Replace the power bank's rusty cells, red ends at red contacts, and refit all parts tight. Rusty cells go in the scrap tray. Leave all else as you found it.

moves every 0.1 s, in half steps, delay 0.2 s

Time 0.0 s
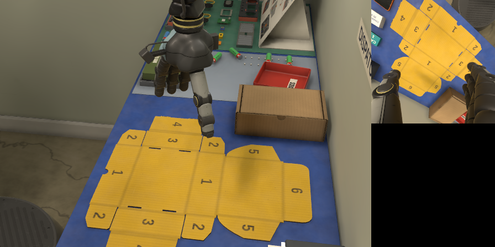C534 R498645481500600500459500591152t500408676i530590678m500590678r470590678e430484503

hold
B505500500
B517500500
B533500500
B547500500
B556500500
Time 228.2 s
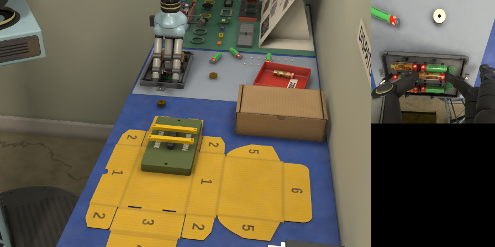C534 R486687610500600500485500401059t500455676i530610669m500538678r470610669e442510601

R504462498i500493504r500498501
R506446500500494500500
R510444498498482500500i500495502m500482496r500502498
R528458495498456500500
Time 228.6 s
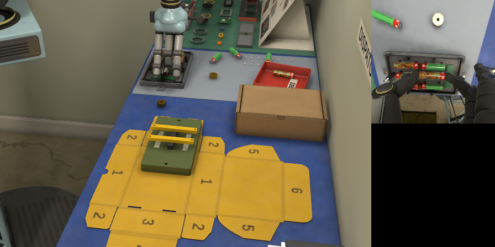C534 R487681610500600500486500401059t500455676i530601674m500538678r470603673e438507599

R546478490498432500500i500497501
R559494487496414500500i500496502
R563498487496406500500e542516452
R564498489498402498500e542518446
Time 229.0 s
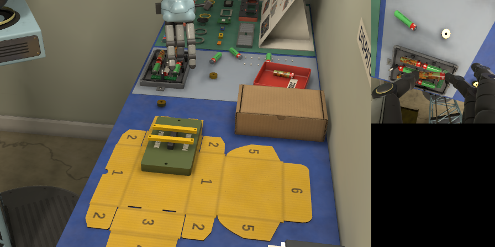C534 R495675608500600499527499404059t500455676i530597675m500538678r470602674e438505594

R565500485498402498500e542518444
R563502485498404498500
R563500487498404498500
R563498485500402496500
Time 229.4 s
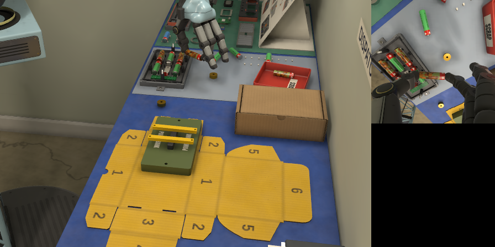C534 R508675606502600498582497443059t500455676i530595677m500538678r470602674e447509584

R563498485500402496500
R563498485500402496500
R563500487500404498500
R563500485502406498500
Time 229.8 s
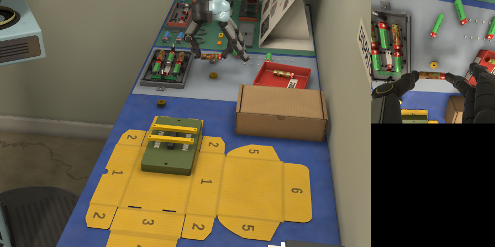C534 R520675603505600500600495508059t500455676i530594677m500538678r470602674e454514571

R561500485502406498500e540542414
R559500485502408498500e538548414
R559500487502410498500e536552420
R559500487502412498500e535556424
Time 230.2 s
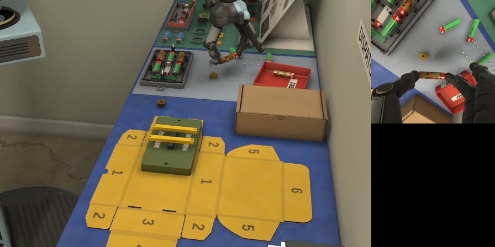C534 R533675601504600504574494567059t500455676i530594677m500538678r470602674e462522555

R559500487502412498500
R557500487502412498500
R557500487502414500500
R558500489502414500500
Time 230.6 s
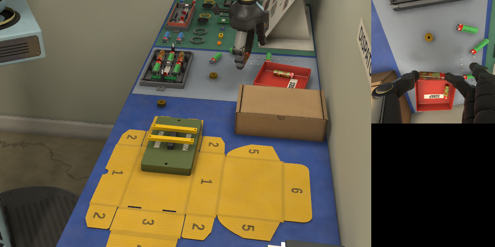C534 R544675598501600508522492597059t500455676i530594677m500538678r470602674e469534541

R557500487504416500500
R556502490504416500500
R555500487502416500500e531574477
R554500492502418500500e534574490
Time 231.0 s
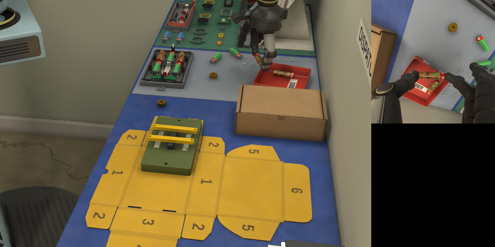C534 R556675596496599509464490593059t500455676i530594677m500538678r470602674e476548533

R556500491500418500500e530570501
R554502492500418500500
R548506494500426500500
R536518494500448500500
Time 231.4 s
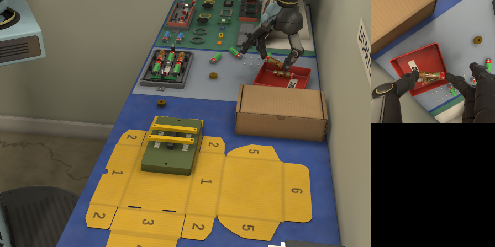C534 R567675594491599507419488557059t500455676i530594677m500538678r470602674e482563532

R520520497500470500500
R508516500
R502504500500496498500
hold
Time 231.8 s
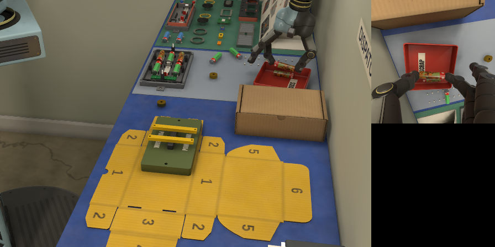C534 R572678593488599505407487534059t500455676i530594677m500538678r470602674e485570535

hold
hold
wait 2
R503510520
R506522540
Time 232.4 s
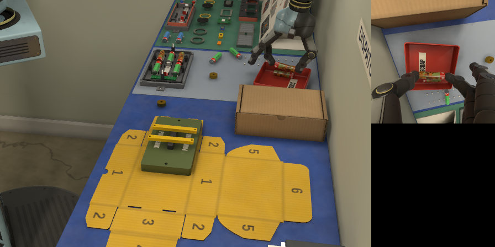C534 R572678593489599505407488534059t500455676i530594677m500538678r470602674e485570535

R506540544
R505548530498502500500
R503546512
R500538506e508528504
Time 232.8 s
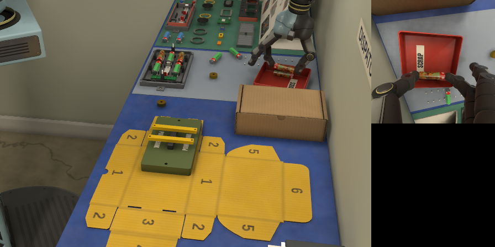C534 R573685599489599504407488535059t500455676i530594677m500538678r470602674e488575541

R500522500
hold
hold
hold
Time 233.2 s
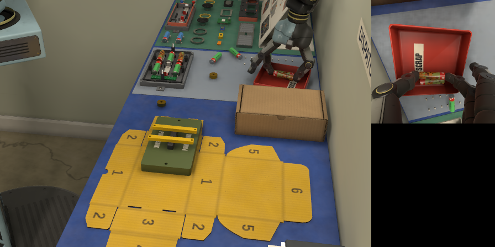C534 R573690600489599504407488535059t500456676i530594677m500538678r470602674e489579541

Rt500509499m500487498r500504497
Rt500503500m500496500r500502499
Rt500499500m500501500r500501500
hold
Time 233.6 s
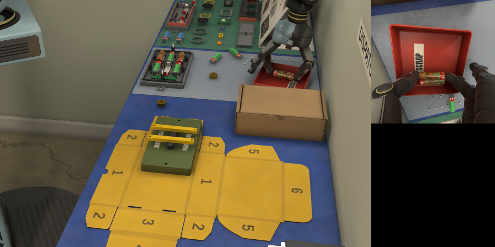C534 R573690600489599504407488535060t500455676i530594677m500539678r470601675e489578541

Rt500499500
Rt500499500m500500499
Rt500496500i500506497m500504500r500504497
Rt500495500m500505500r500504498
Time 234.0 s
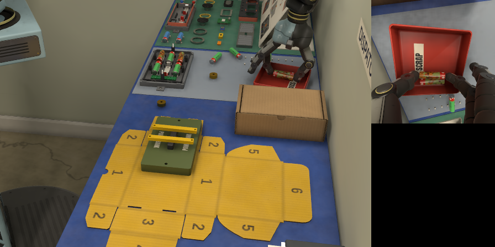C534 R573690600489599504407488535063t500454676i530594677m500540678r470602674e489578541

Rt500495500i500505498m500504500r500502499
Rt500495500r500502499
hold
hold
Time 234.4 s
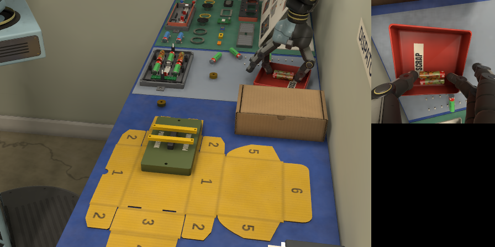C534 R573690600489599504407488535071t500451676i530600674m500545678r470606672e489578541

R500494500
R500478500
R500458500t500501500i500507496m500501500r500507495
R498444500t500503500i500514491r500512492
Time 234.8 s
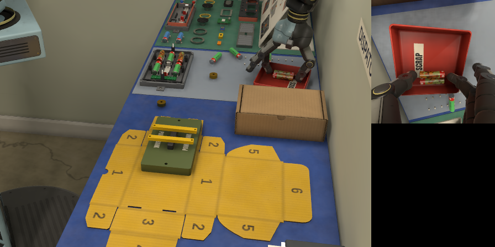C534 R573689600489599504407488535073t500448676i530600674m500545678r470604673e489578541

R500446500t500504500i500519487r500510493
R500466500r500515489
Ri500511491
Ri500507494r500508494
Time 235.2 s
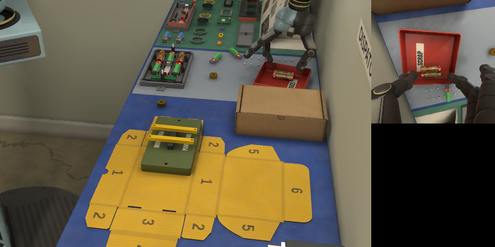C534 R573679600489599504407488535071t500451676i530617663m500545678r470613667e487572541

R500500500r500505496
Rr500506495
R497500516500496498500t500504500m500496500
R490500540500494496500t500507500m500493500
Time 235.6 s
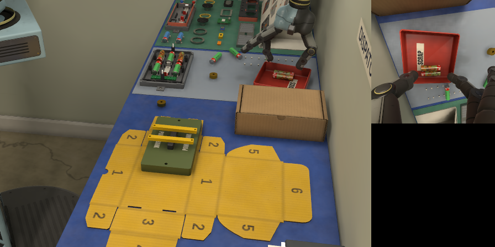C534 R573679600489599504407488535070t500452676i530624657m500545678r470622660e487572541

R481502577498488492500t500510500m500490500
R475502607495484488500t500512500m500489500e504486552
R471504619495482488500t500512500m500488500
R473502611497484488500t500512500m500488500
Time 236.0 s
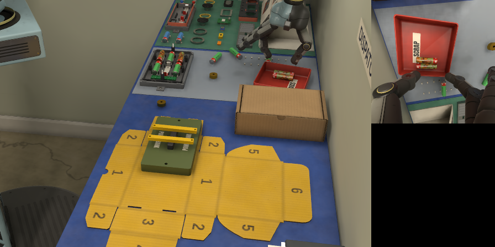C534 R570679613493600502404493528053t500460676i530624657m500536678r470623659e488570548

R482508581498488492500t500512500m500489500
R488514551500492494500t500503499i500500501m500496499r500501499
R495518522t500507498i500495504m500491497r500498501
Rt500502500i500500499m500498500r500502498
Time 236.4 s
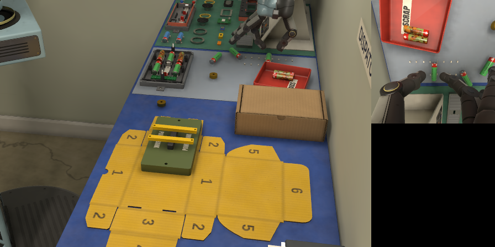C534 R566681631499600499402499520028t500472676i530625657m500524678r470623659e488568558

Rt500501500i500500499m500499500
Rt500504499i500503497m500495499r500503498
Rt500501501i500506495m500501501r500504496
Rt500502500i500505495m500497500r500502498
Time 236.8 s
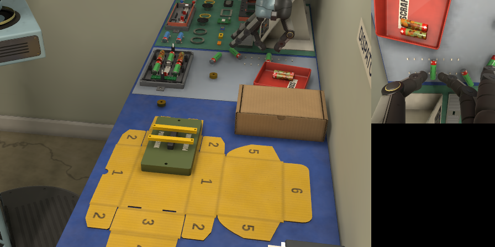C534 R566682632500600500402500519023t500475675i530619662m500521677r470622660e488569558

Rt500499501i500506494m500503502r500503497
Rt500500501i500503497m500502501
Rr500501499
hold
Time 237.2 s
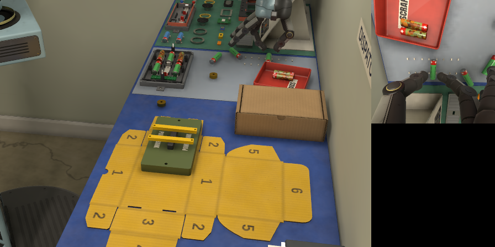C534 R566682632500600500402500519022t500475676i530624657m500521678r470625657e488569558

hold
R502516502500498500500
R502532502
R502544502500498500500
R502540500
R500532500e506522500
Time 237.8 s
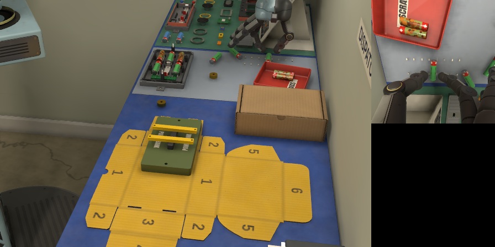C534 R566686632500600500402500518023t500476676i530625657m500522678r470625657e489572559

R500522502e504516500
Re504512500
R500504500
hold
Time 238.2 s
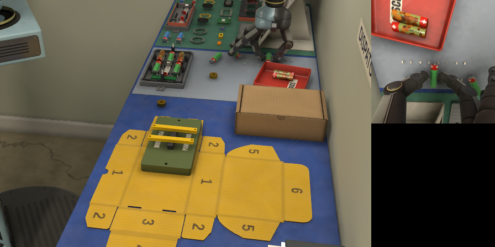C534 R567692632500600500402500518022t500476676i530625657m500522678r470625657e490575559

hold
Rt500502500m500498500
Rt500506500m500495500
hold
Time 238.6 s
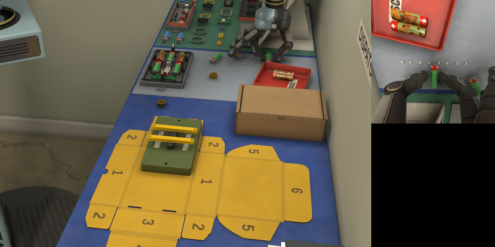C534 R567692632500600500402500518022t500476676i530625657m500521678r470625657e490575559

R498502500500498500500t500506500m500495500
R498502500t500503499m500497499
Rt500509496i500496504m500487494r500496504
Rt500516493i500493506m500477489r500493506
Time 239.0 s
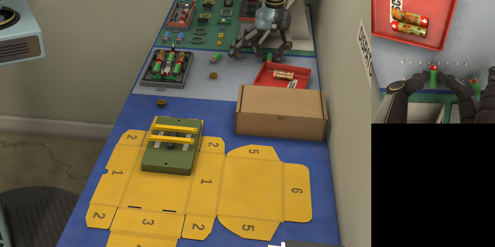C534 R567692632501600500401501517015t500480677i530625657m500518678r470625657e490575559

R500498500t500519491i500493506m500472486r500493506
R500484500t500518492i500492506m500473487r500492506
R500466500500502500500i500492506r500492506
R498442500i500492506r500492506
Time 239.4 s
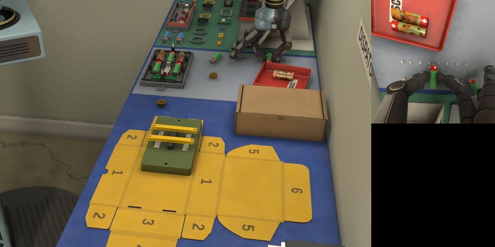C534 R566692632500600500401500517011t500482675i530617663m500516677r470618663e490575559

R492426498i500492505r500492505
R476430493i500492505r500492505
R449450486i500492505r500492505
R417476478i500492505r500492505e474440451
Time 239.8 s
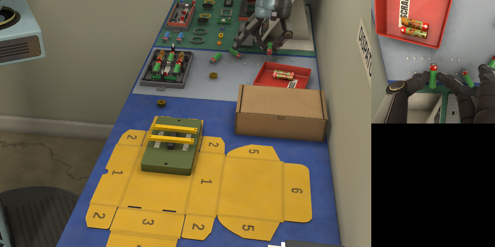C534 R565679631501600500402501518011t500482675i530607670m500516677r470608670e487565557

R389490473500498502500e467434443
R370498468e461430442
R364500466e456426450
R362502464e454430456
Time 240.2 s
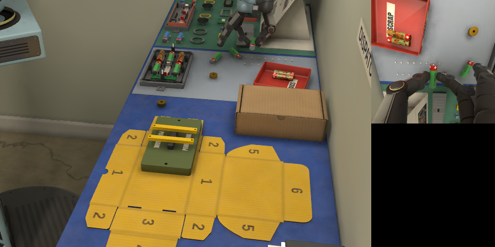C534 R545676626501600500402501517011t500482675i530600675m500516677r470600674e481552547

R362500464500498502500e452432462
R362500464e453436468
R360500466e453438474
R362502466e451440480
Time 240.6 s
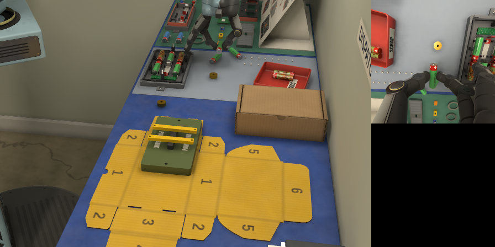C534 R517676620502600500401501516011t500482675i530600675m500516677r470600675e471537539

R366500466e453444488
R383504469e460454494
R405510476498498502500e474468499
R441526485e494494506
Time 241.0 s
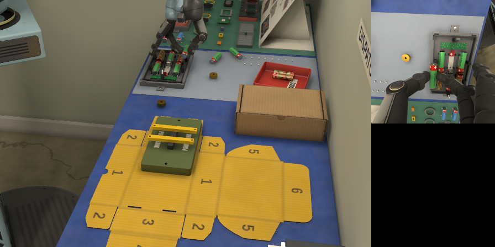C534 R491676613501600500401501516011t500482675i530600675m500516677r470600675e461525537

R470534493e510510510
R490526498e514514505
Re508506502
R500500500
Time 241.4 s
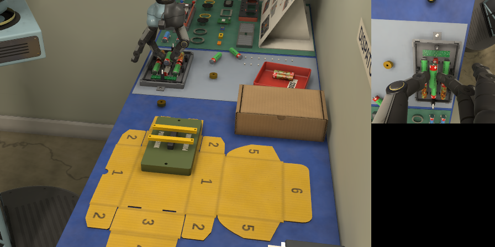C534 R483681611501600499401501516011t500482675i530600675m500516677r470600675e461525538

hold
hold
hold
hold
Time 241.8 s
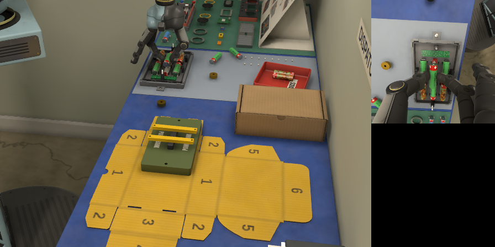C534 R482682611500600499401500516011t500482675i530600675m500516677r470600675e461525538

hold
R496508500
R494516500
R494520500
R496516500
R498514500
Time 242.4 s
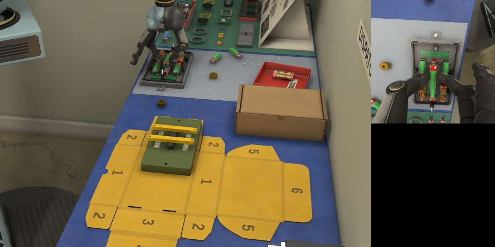C534 R482684611500600499401500516011t500482675i530599675m500516677r470600675e463526540

R498514500
hold
hold
hold
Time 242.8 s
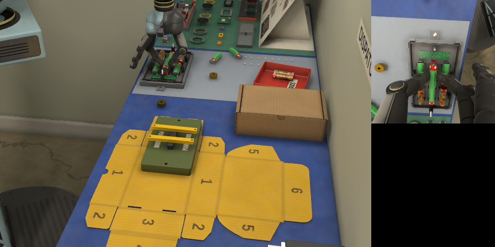C534 R481687611500600499401500516011t500482675i530599675m500516677r470600675e464527541

hold
Rt500509497m500486495
Rt500499500m500499500
Rm500501500
hold
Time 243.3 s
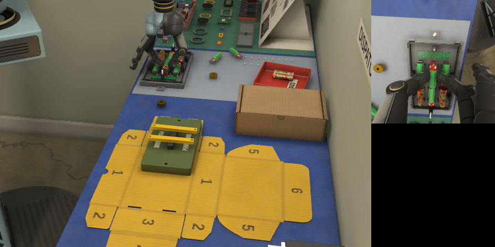C534 R481687611500600499401500516012t500481676i530600675m500517678r470600675e464527541

Rt500499499m500500499
Rt500499500
hold
R500498500t500499500
R500490500
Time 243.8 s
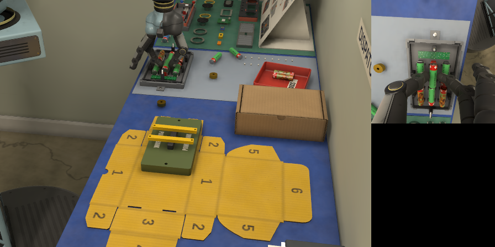C534 R481687611500600499401501516015t500480675i530600675m500518677r470600675e464527541

R500476500
R500468500502518500500
R500474500502550500500i500510494m500501500r500510494
R502484500502580500500t500499501i500517489m500502501r500515491
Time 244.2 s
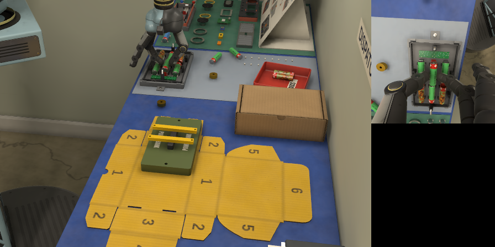C534 R481683611501600500402501519015t500479675i530599675m500518677r470600675e461524540

R500494502500594502500i500518487r500519487e484472537
R500498502500598502500i500515488r500515489
R502500500500600500500t500499500i500510492r500510492
R502500502500600500500i500507495r500508493e482474547
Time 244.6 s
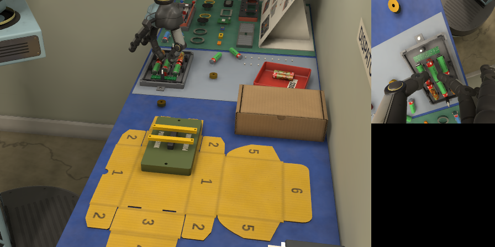C534 R481681611500600500430500572018t500478676i530617663m500519678r470617664e457518547

R500498502500600500500i500504497
R502500500502592500500r500502498
R502500500500576500500
R500500502500552500500i500502498
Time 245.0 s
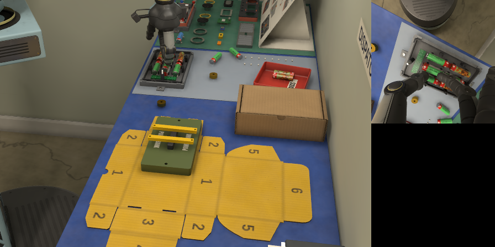C534 R482681611500600500491500600018t500478676i530624658m500520678r470624657e454513557

R500500502500526500500
hold
hold
hold
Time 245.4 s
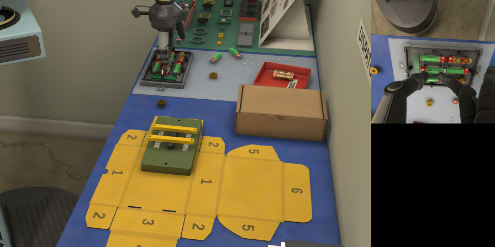C534 R482681612500600500516500599018t500478676i530623659m500520678r470624657e452512561

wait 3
R498508498500498500500e508508496
R498518496500496500500
R498526496498498500500
R500526498
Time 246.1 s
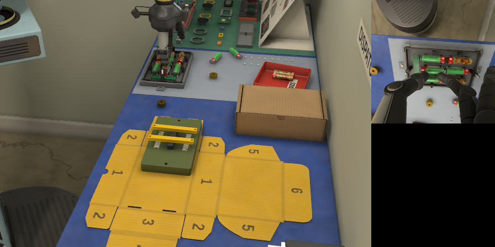C534 R482682611500600500514500599018t500478676i530623659m500520678r470624657e454513560

R498530500496502500500
R500532500496502500500m500501501
R498528500t500499501
Rt500502500i500501499m500496500r500499501
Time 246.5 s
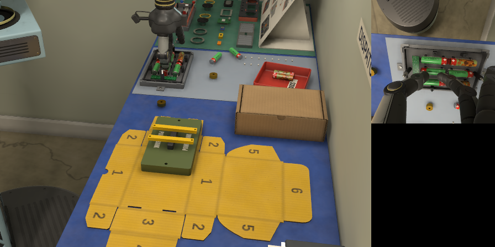C534 R482685611500600498514502599018t500478675i530623659m500519677r470624657e455514564

R498528496504500502500t500509498i500498502m500487496r500494505
R498524496506500502500t500516494i500495504m500476490r500493506
R498510498t500519493i500492507m500474488r500492506
R500492506t500495504i500505496m500512505r500505496
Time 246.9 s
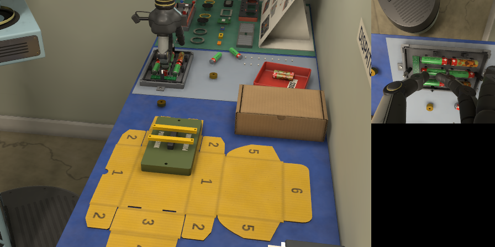C534 R482686610499600498514503599002t500482672i530620661m500508673r470620661e456515563

R500476506
R500468500t500492504
R498478498
R500492500
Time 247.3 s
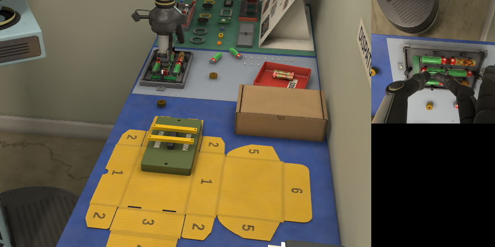C534 R482682611500600499514501599015t500480676i530622659m500517677r470624658e453513561

Rt500499500
hold
hold
hold
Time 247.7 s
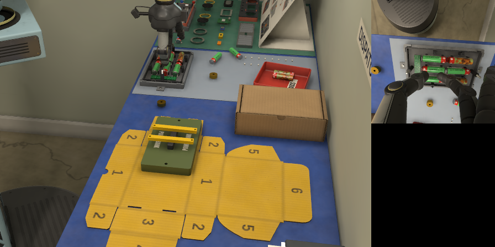C534 R482681611499600500514500599018t500478676i530623659m500519678r470625657e453512560

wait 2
R487502527t500501500
R474504553t500506498i500501499m500492497r500499501
R467504572500502498500t500502500i500502498m500499500r500500499
R467504570t500504499m500495499r500499500e500502552
R469502565t500510496i500499501m500486495r500497502e502504548
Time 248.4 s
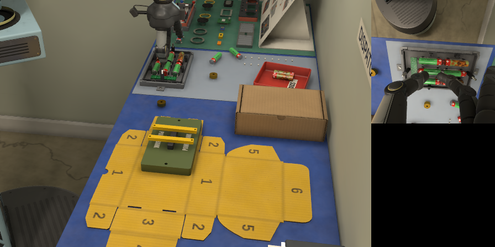C534 R479682618500600500515500599013t500480675i530622659m500516677r470624657e453512567

R471504561t500501500i500503497m500499500r500503497e502506544
R480502541t500498501m500504502r500503497e499502532
R491502516m500509504r500507494e501502512
Ri500504496e500500498
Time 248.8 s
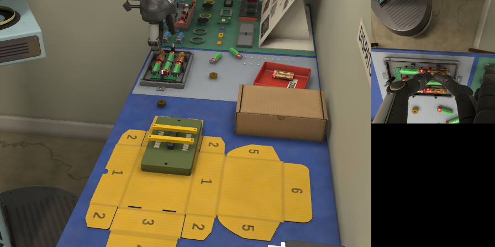C534 R473682630500600499515500599002t500485674i530622660m500510675r470618663e453513576

hold
Rr500504496
R500508500i500503497
R500524500
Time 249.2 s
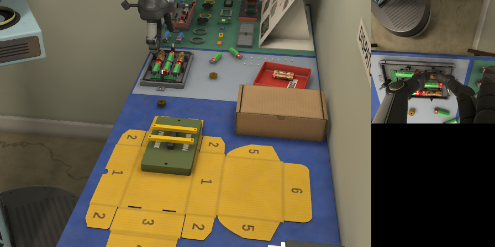C534 R472682631500600500515500599012t500481676i530622660m500517678r470623659e453513576

R500530500r500504496
R500522500
R504508498i500503497
R512502497
